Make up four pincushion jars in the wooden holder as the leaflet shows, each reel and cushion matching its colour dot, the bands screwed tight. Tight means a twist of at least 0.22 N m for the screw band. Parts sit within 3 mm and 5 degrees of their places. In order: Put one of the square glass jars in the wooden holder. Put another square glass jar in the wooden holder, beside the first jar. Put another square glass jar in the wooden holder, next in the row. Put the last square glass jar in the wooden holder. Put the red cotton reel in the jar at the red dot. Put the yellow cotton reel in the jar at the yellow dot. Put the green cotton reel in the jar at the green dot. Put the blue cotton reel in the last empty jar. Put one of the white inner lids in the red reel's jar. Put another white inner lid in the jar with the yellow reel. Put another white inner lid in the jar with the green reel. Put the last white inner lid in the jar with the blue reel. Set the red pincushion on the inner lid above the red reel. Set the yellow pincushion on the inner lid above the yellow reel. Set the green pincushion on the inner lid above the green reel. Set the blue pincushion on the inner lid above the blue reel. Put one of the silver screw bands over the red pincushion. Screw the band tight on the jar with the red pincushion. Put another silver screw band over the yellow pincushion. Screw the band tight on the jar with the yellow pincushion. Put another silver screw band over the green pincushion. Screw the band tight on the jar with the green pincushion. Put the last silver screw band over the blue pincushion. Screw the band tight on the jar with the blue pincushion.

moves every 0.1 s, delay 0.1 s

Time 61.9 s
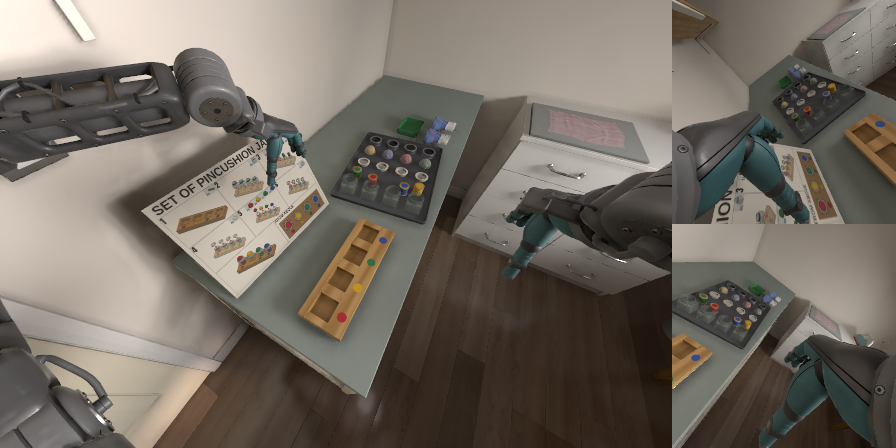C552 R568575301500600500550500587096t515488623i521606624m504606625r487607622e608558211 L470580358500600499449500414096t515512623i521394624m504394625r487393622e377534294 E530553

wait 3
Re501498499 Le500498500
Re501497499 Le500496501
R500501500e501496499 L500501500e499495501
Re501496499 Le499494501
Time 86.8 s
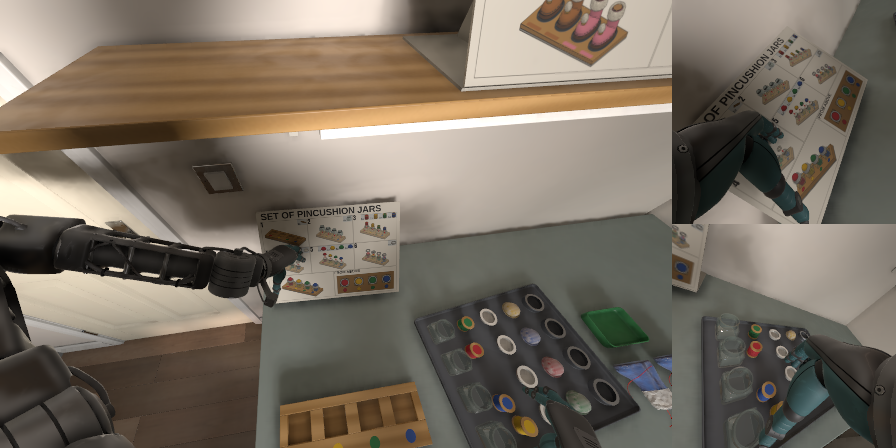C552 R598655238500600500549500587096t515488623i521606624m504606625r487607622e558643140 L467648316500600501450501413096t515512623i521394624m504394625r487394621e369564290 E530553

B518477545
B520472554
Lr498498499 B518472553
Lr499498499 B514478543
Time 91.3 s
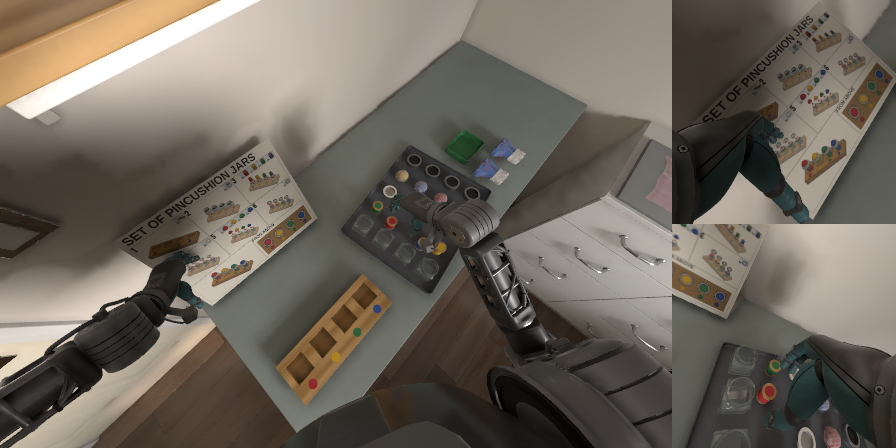C569 R545648308500600500451500587067t515506624i524589626m506588625r490540566e606637222 L413641265500600501533501406096t515512623i521394624m504394625r488393621e369557175 E481569

R481506492500483500500i500496500 Lr499496500
R484511493500483501500t500506500i500499500m500497500r500500499
R488515495500484501500t500501500m500499500r499500500
R493516497500486500500i500499500r499500500
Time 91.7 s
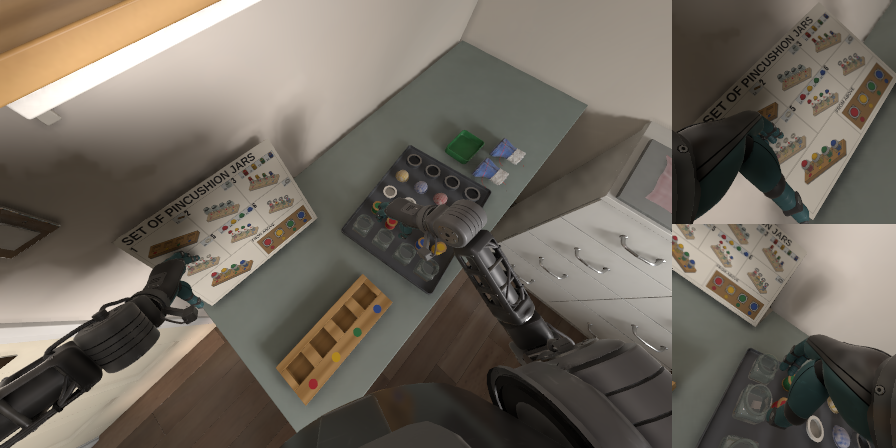C569 R537651305500600500430500572059t515511624i524585626m506585625r490540566e609635225 L413641266500600501533501406096t515512623i521394624m504394625r488393622e369557175 E481569

R496514498500488500500r500500501
R498509500500493500500r501500500 Lr499497498
hold
hold
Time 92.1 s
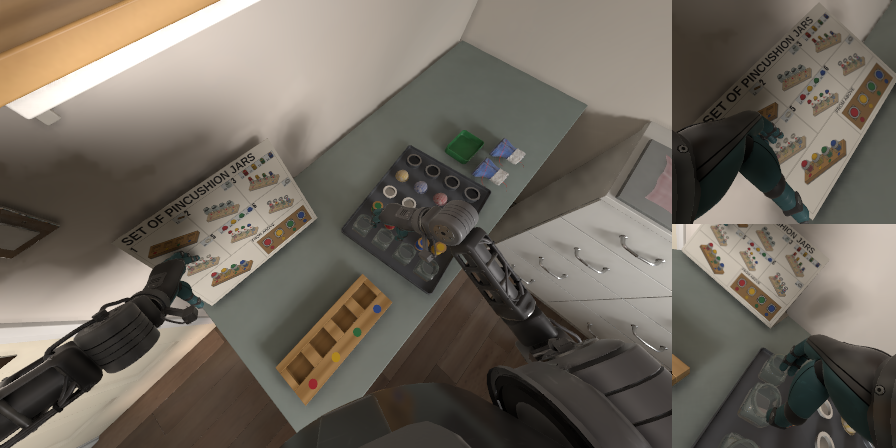C569 R536656304500600500421500561059t515510624i524584626m506585625r490540566e611633226 L413641266500600501533501406096t515512623i521394624m504394625r487393622e369557175 E481569

hold
hold
hold
R500500500
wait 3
R501507498
R502515497 Lr499497500
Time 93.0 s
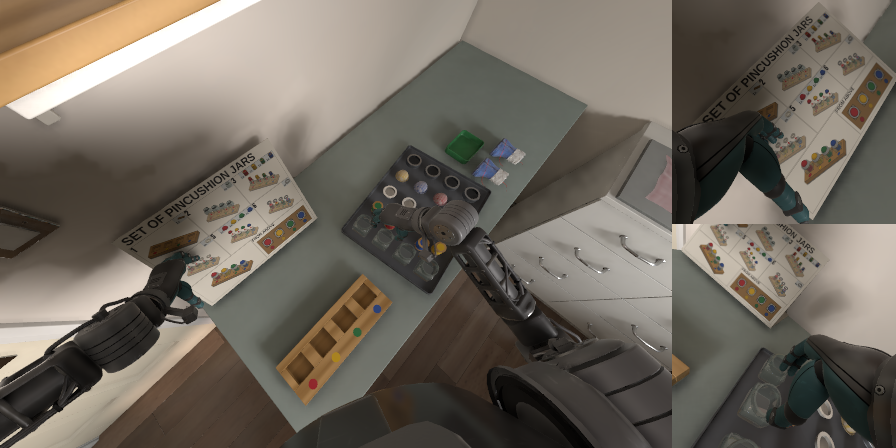C569 R536656304500600500421500561059t515510624i524584626m506585625r490540566e611633226 L413641266500600501533501406096t515512623i521394624m504394625r487393621e369557175 E481569

R501519497
R500518499
R500515499 Lr500497499
R500510500
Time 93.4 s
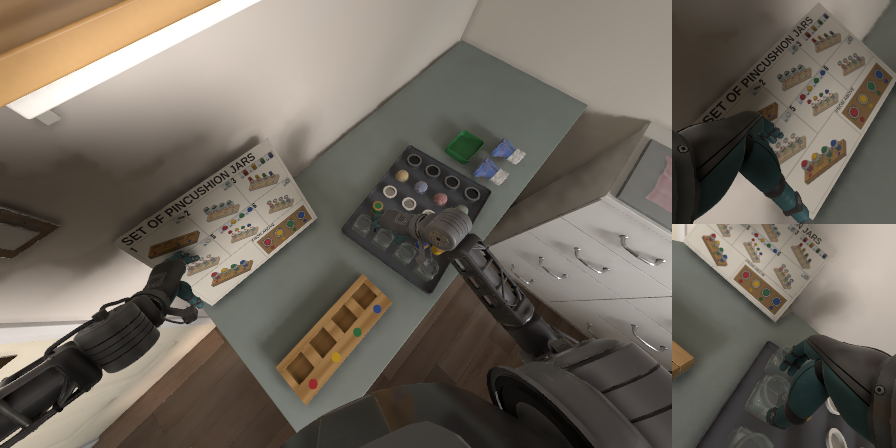C569 R536664303500600500421500561059t515510624i524584626m506585625r490540566e612633222 L413641266500600501533501406096t515512623i521394624m504394625r487393622e369557175 E481569

R500505500
Lr499497499
hold
Rt500505500i500496500m500495500
hold
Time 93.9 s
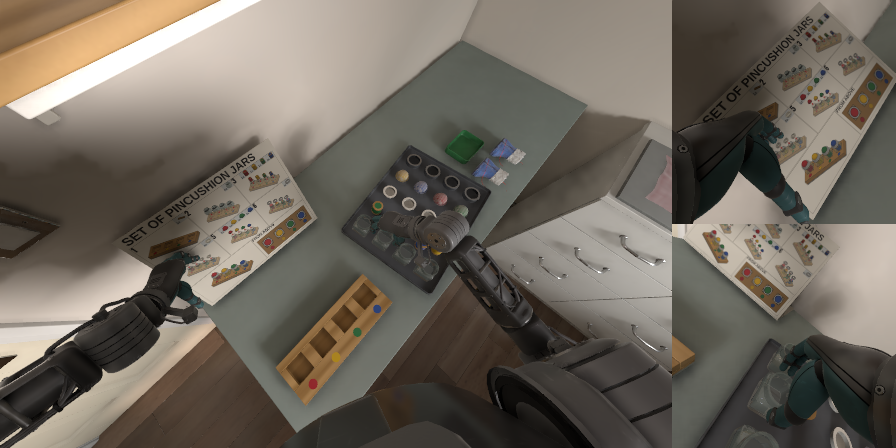C569 R536666303500600500421500561059t515510624i524584626m506584625r490540566e612633221 L413641266500600501533501406096t515512623i521394624m504394625r488394622e369557175 E481569

Rt500505500i500495500m500495500 Lr499496499
Rt500504500i500495500m500495500
Rt500504500i500495500m500495500
R500500501t500504500i500494500m500495500
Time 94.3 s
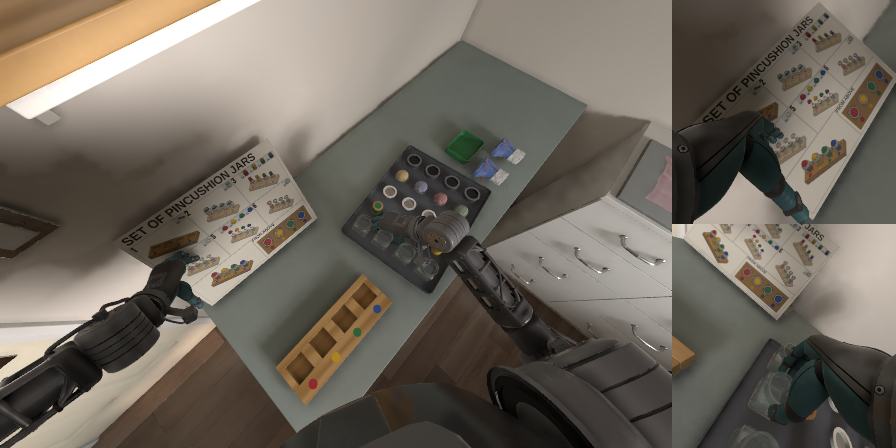C569 R536666303500600500421500561047t515515624i524578626m506578626r490540566e611633221 L413641266500600501533501406096t515512623i521394624m504394625r488393622e369557175 E481569

Rt500501500i500499500m500499500
Rt500512498i499495499m500495498r500500498
Rt501523496i499490498m500490497r500500497
Rt502530493i499486497m500487496
Rt502528493m500487496r500500497
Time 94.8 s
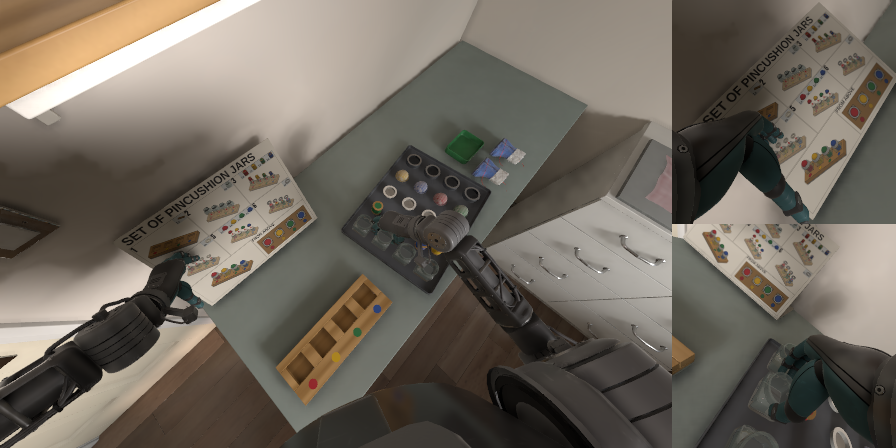C569 R536666303500600500421500561044t515517624i524575625m506576625r490540564e612633221 L413641266500600501533501406096t515512623i521394624m504394625r488393622e369557175 E481569

Rt503529493i498484497m500484496r500500497 Lr499497498
hold
Rr500500497
hold
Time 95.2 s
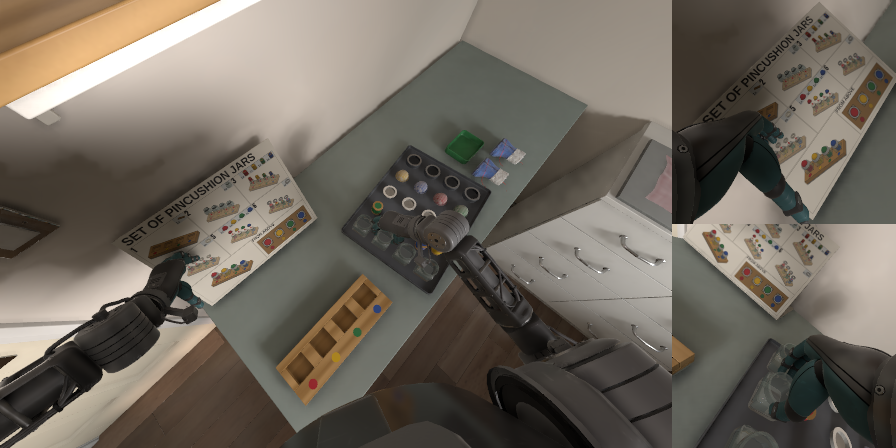C569 R536666303500600500421500561042t515517625i524574626m506575625r490540561e612633221 L413641266500600501533501406096t515512623i521394624m504394625r488393621e369557175 E481569

Rt503530492i498485497r500501497 Lr499497500
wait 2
Rr499501499
hold
R500500499
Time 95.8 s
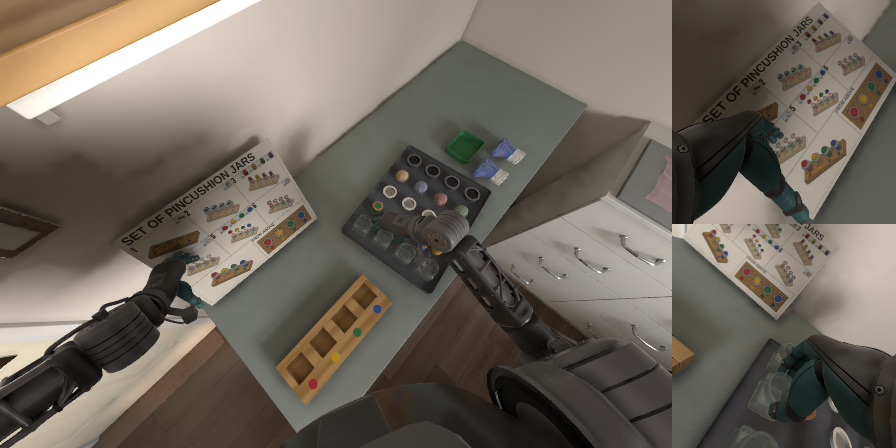C569 R536666303500600500421500561042t515517624i524574626m506575626r490542557e612633221 L413641266500600501533501406096t515512623i521394624m504394625r487393621e369557175 E481569

Rr500501499
hold
hold
Lr500501500
Li501500500r500504501
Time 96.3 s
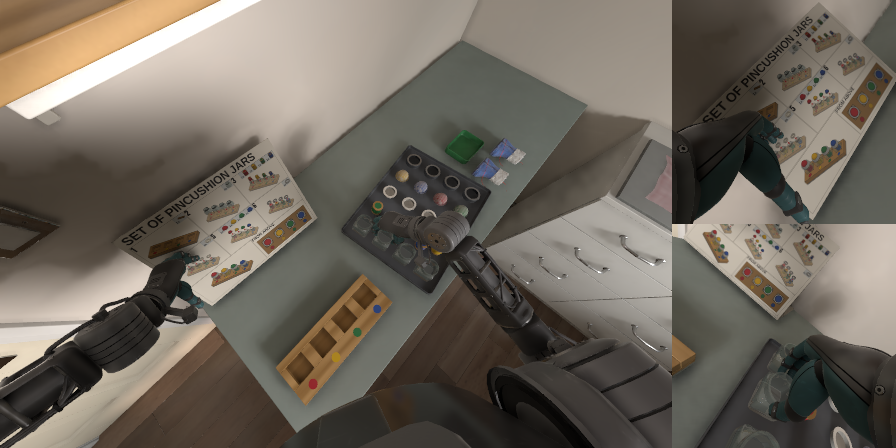C569 R537666303500600500421500561042t515518624i524574626m506575626r490543556e612633221 L413641266500600501533501406096t515512623i521394624m504394625r487393622e369557175 E481569

Li502500500m501500500r500538496
Lm502500500r501562471
Li502500500r502553449
Lr502525455
